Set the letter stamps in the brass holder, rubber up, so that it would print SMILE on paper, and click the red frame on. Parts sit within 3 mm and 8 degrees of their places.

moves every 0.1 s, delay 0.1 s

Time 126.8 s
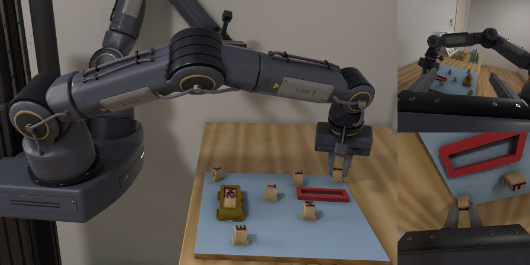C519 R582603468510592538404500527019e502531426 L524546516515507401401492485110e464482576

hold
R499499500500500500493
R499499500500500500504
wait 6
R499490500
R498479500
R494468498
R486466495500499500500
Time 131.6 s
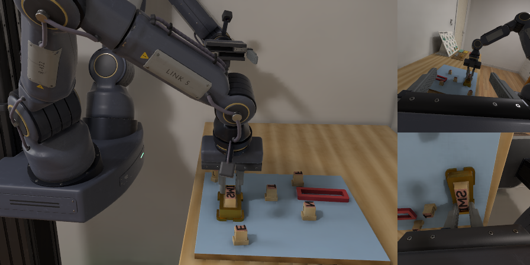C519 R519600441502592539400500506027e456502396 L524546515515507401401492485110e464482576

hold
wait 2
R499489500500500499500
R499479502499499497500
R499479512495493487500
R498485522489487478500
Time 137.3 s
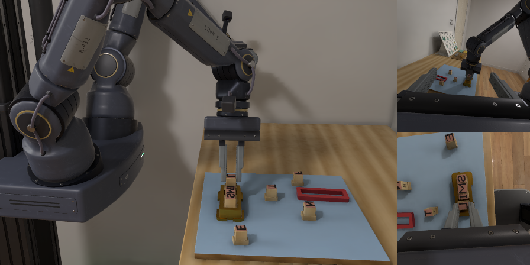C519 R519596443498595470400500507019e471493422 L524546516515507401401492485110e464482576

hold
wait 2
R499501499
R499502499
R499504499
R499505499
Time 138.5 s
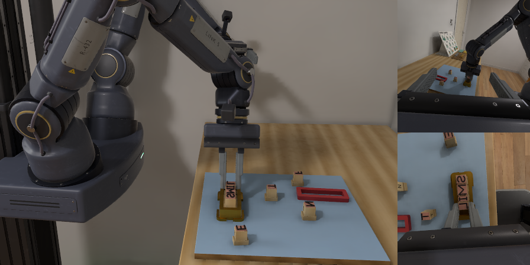C519 R519600442498595470400500506019e473494421 L524546516515507401401492485110e464482576

hold
hold
R499500499500500500515
R499500499500500500513
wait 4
R499499500
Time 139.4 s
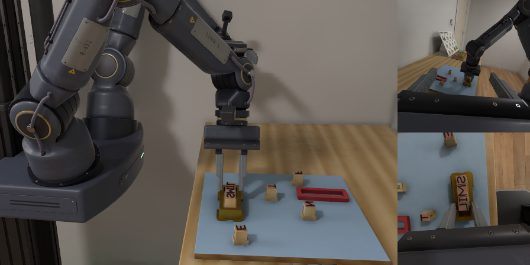C519 R519600442498595470400500506032e473495421 L524546515515507401401492485110e464482576

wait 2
R499490500
R499480497
R500478482499498500500
R501484463499495500500
R502492449499494500500
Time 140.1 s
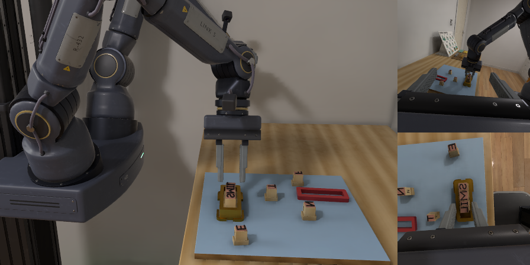C519 R519593437499595469400500504032e468492420 L524546516515507401401492485110e464482576

R502498443499493500500
R502502444499493500500e485502481
R501504450499494500500
R500507465499496500500
R500508481
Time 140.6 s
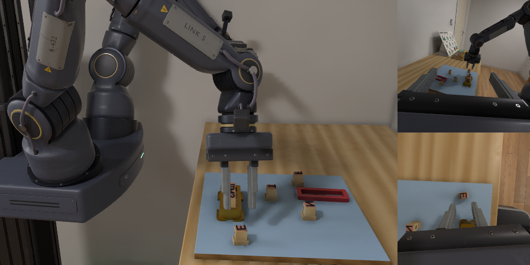C519 R521594410502595468400500493032e459491411 L524546515515507401401492485110e464482576

R500505491499499500500
hold
hold
hold
R499507501
R499515501
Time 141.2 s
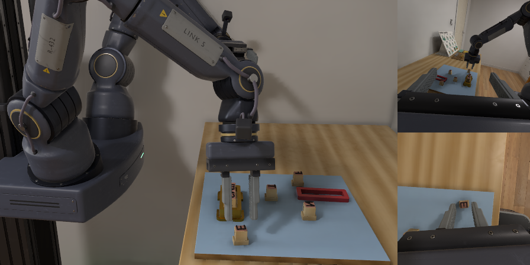C519 R521596406502595468400499491032e459492410 L524546515515507401401492485110e464482576

R499518500
R499515500
R499508500500501499500
hold
hold
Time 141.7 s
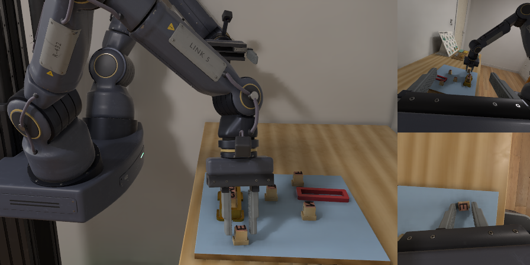C519 R521603406502595468400500492032e463495409 L524546515515507401401492485110e464482576

R499500500500500500481
hold
hold
hold
hold
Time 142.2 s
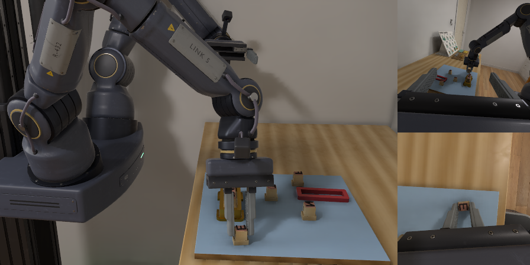C519 R521603406503595468400500492020e464495409 L524546515515507401401492485110e464482576

hold
hold
R499499501500500500493
R499499501500500500504
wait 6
R499489500
R499479501
R499469505
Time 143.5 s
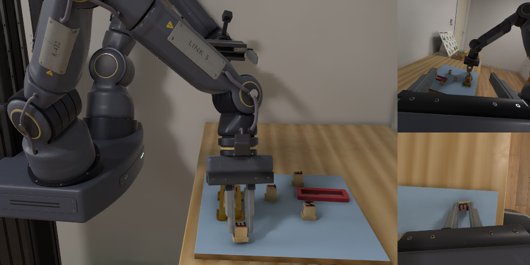C519 R521600406503595468400500492019e463494409 L524546515515507401401492485110e464482576

R499467513500501500500
R499476531500503500500
R498488548500505500500e508498511
R498496556500505500500e517502512
R498498558500506500500
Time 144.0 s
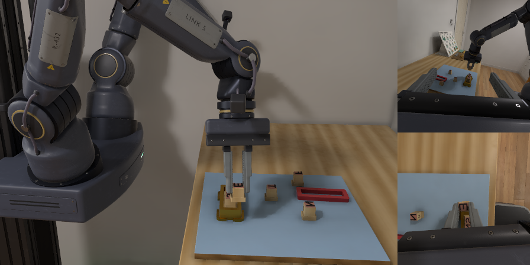C519 R520589422501595468400500497019e459490414 L524546515515507401401492485110e464482576

R497500557500506500500
R497502554500505500500
R498511536500504500500
R498518517
R498518504
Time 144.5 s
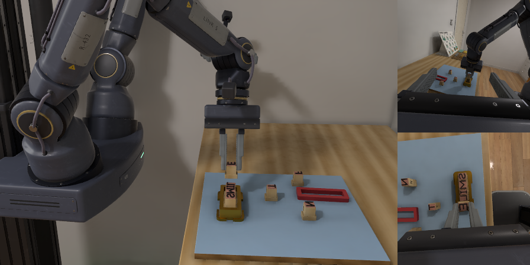C519 R519592447498594467400500506019e470492424 L524546516515507401401492485110e464482576

R499511500
R499505499
hold
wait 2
R499500499
R499501497
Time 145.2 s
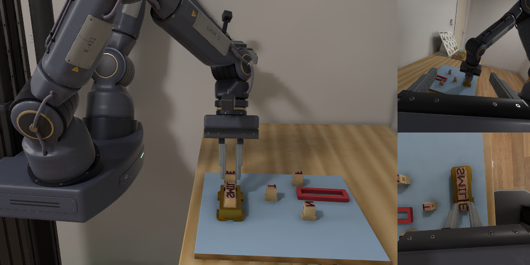C519 R519596447498594467400500506019e473493425 L524546516515507401401492485110e464482576

R499503497
R499504498
R499505500
R500505500
R500504500
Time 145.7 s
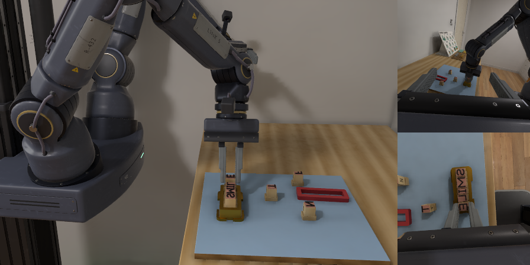C519 R519598446498595467400500506019e474494425 L524546516515507401401492485110e464482576

R499503500
R499502500
hold
hold
hold
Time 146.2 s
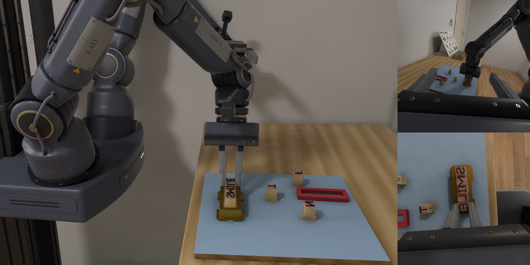C519 R519600446498594467400500506019e475495425 L524546516515507401401492485110e464482576

R499499500500500500515
R499499500500500500513
hold
hold
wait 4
R499489500e495499495
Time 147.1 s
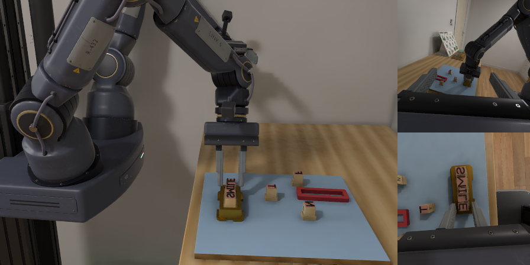C519 R519600446498594467400500506032e475495425 L524546516515507401401492485110e464482576

R502479499500498500500e490495495
R515478499500487500500e493497497
R529485499500473500522e501502497
R540493499499464500500e508507495
R547498499498459499500e512511494
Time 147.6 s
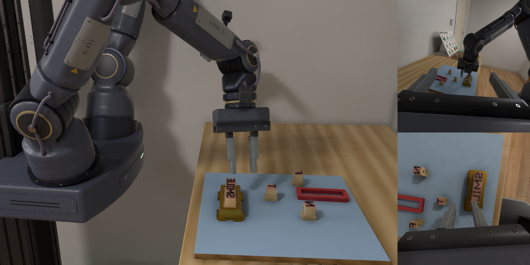C519 R528592446507595468402500480032e473494423 L524546516515507401401492485110e464482576

R549501500498456499500e512514492
R548501501499456499500e511516489
R548500501499456499500e511518486
R548501502499457498500e512521484
R542502502500461498500
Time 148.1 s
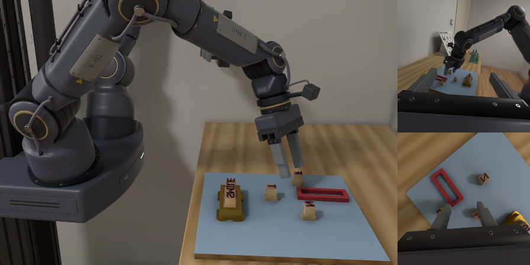C519 R554592447529594480446499416054e479501418 L524546516515507401401492485110e464482576

R536504502500466498500
R525507501500476498500
R514508501500486499500
R505505501500494499500
hold
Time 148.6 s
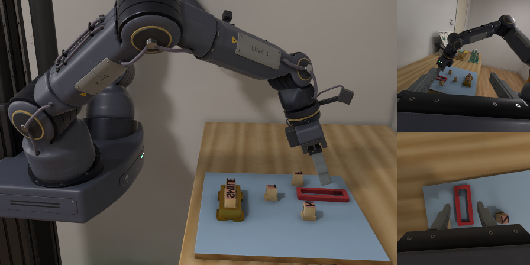C519 R568596448537593496488500401054e484511412 L524546515515507401401492485110e464482576

R499500500500500500500
hold
hold
R499505500
R499512500
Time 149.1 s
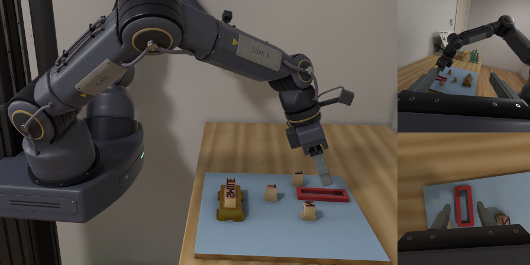C519 R568596448537593496489500401054e485512412 L524546515515507401401492485110e464482576

R499516500
R499517500
R499515500
R499511500
R499506500
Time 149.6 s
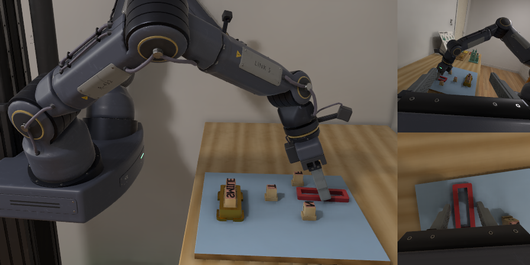C519 R568605448537593496489500401054e487515412 L524546515515507401401492485110e464482576

hold
hold
R499499500500500500476
hold
hold
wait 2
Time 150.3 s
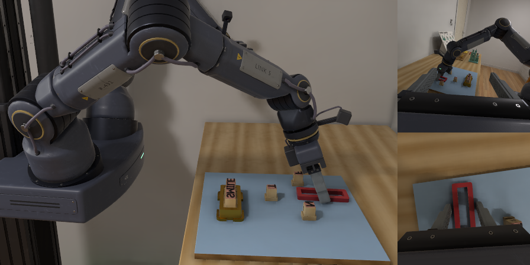C519 R568606448537593496489500401044e488516413 L524546515515507401401492485110e464482576

hold
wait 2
R499488500
R499476499e493493497
R496466498499503500500e490486499
R490464496498509500500e488480505
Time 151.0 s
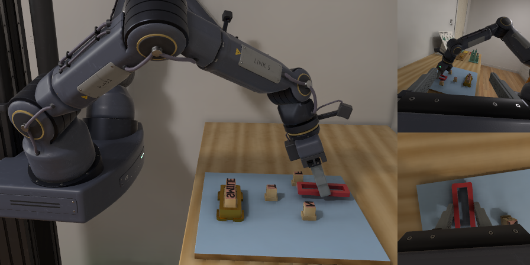C519 R568601448537593496489500401041e486514412 L524546515515507401401492485110e464482576

R476472493494522501500e487474515
R462486488491534502500e491476522
R455493485490541505500e496482523
R451497485491543507500e501489521
R450499487493543510500e505496516
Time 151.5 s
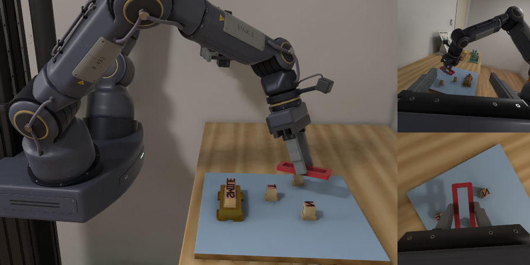C519 R554590443526592471446489416041e480502420 L524546516515507401401492485110e464482576

R449499488495543512500e505500509
R449499490499544513500
R451500492501542512500
R459501495503535510500
R468503497504528508500
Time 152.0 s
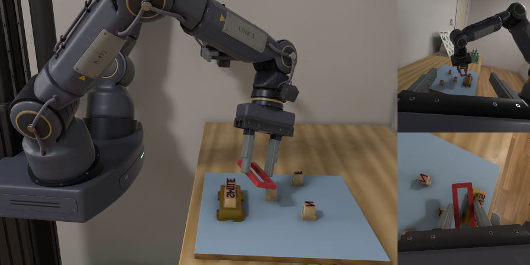C519 R526589436475590464407468483041e480500422 L524546516515507401401492485110e464482576

R480506498503517505500
R491508499501507502500
hold
hold
hold
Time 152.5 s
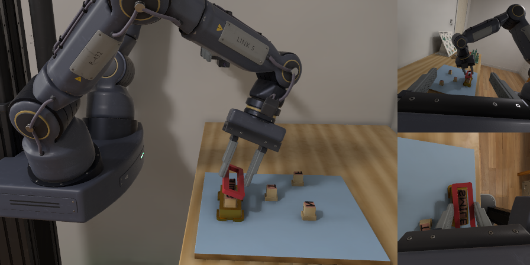C519 R520592436463589473407462502041e480501420 L524546515515507401401492485110e464482576

R499503500
R499506500
R499507500
R499505501
R499502502
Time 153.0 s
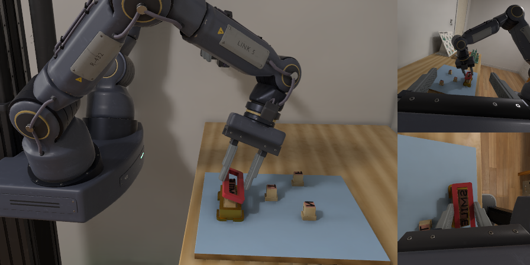C519 R520595436463589474407462502041e481502421 L524546515515507401401492485110e464482576

R500500503
R500501503495501501500e507505504
R499503502491501501500
R497502501493500500500
R495500500497499499500
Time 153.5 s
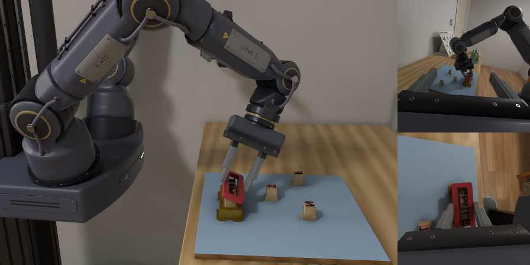C519 R520596437462586467408462506041e484504423 L524546515515507401401492485110e464482576

R496500499499500494500
R498500499499500488500
R498500500499500486500
R498500500500500486500
R498501500500500486500
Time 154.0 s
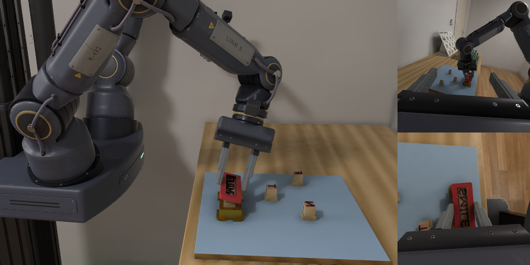C519 R518596437477591465403478506041e479499423 L524546516515507401401492485110e464482576

R499501500499500487500
R499502500499500489500
R500502500499500490500
R500501500500500493500
R499500500
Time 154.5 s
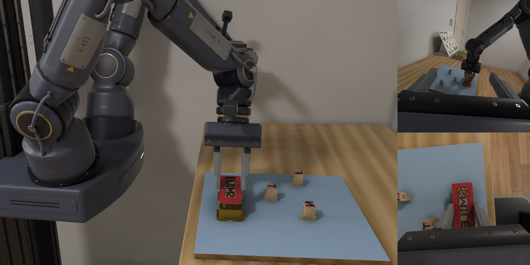C519 R518597437497593464400499506041e472493423 L524546516515507401401492485110e464482576

hold
hold
hold
R499502500
R499504500
R499505500
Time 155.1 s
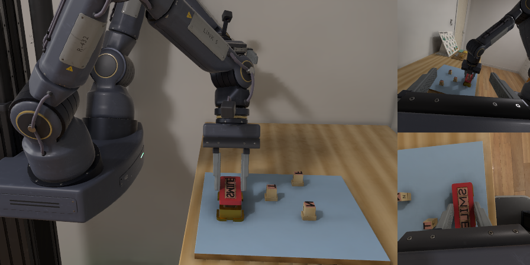C519 R518598437498593464400500506041e471493422 L524546516515507401401492485110e464482576

R500504500
R500504499
R499504499
R499505500
R499505500
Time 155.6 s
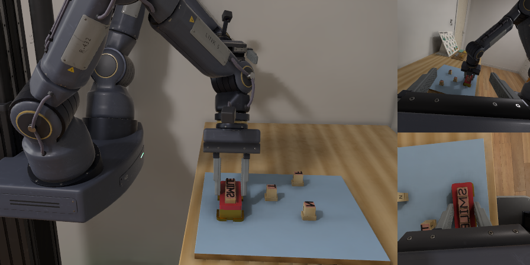C519 R519600437498593464400500506041e473494423 L524546516515507401401492485110e464482576

R499506500
hold
hold
R499502500
R499499500
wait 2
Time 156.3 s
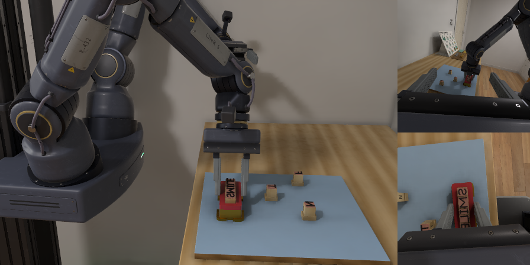C519 R519600437497593464400500506041e473494423 L524546515515507401401492485110e464482576

hold
hold
R499499500500500500515
hold
hold
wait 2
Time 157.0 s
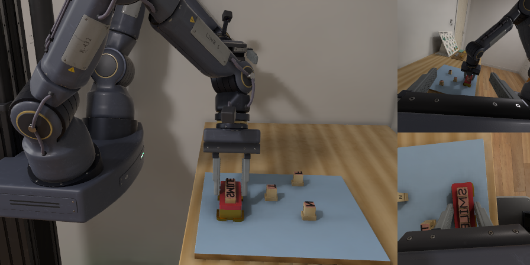C519 R519600437497593463400500506051e473494423 L524546516515507401401492485110e464482576

R499499500
R499495500
R499487500e493497496
R498479500500500499500
R497473500501500497500
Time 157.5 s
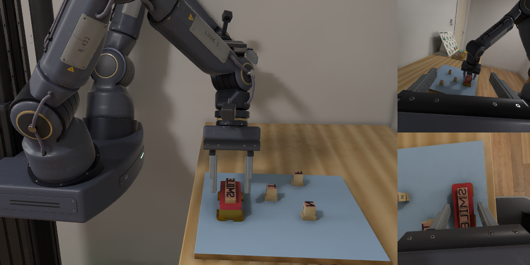C519 R518598437497593463400500506056e471493422 L524546516515507401401492485110e464482576

R494469502502499495500
R489466503504498491500
R485467504506498489500
R484468503507498489500
R487473503507499492500
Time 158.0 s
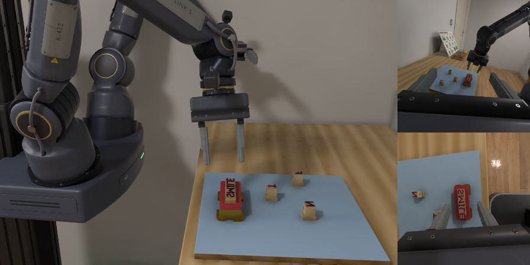C519 R514582438510595469401512504056e452484420 L524546516515507401401492485110e464482576

R490480503506499495500
R494489502
R497496501501500499500
R499499500
hold
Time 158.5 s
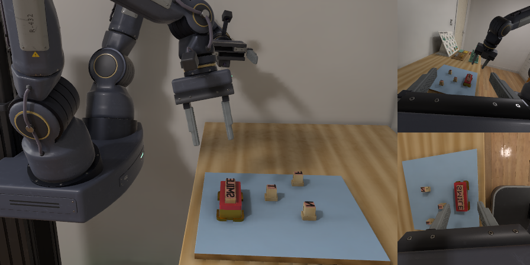C519 R510573439519596477402520504056e437481420 L524546515515507401401492485110e464482576

hold
hold
hold
hold
hold
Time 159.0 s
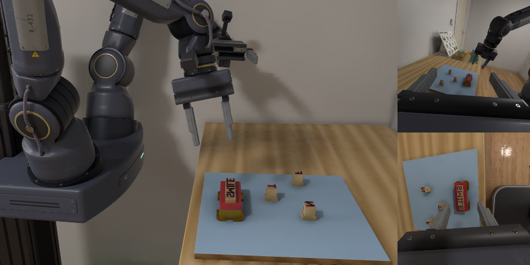C519 R510573439519596477402520504056e437481420 L524546515515507401401492485110e464482576

hold
hold
hold
hold
hold
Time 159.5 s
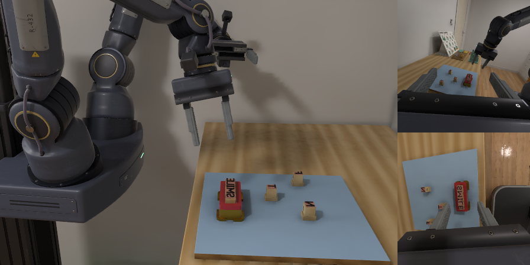C519 R510573439519596477402520504056e437481420 L524546515515507401401492485110e464482576

done
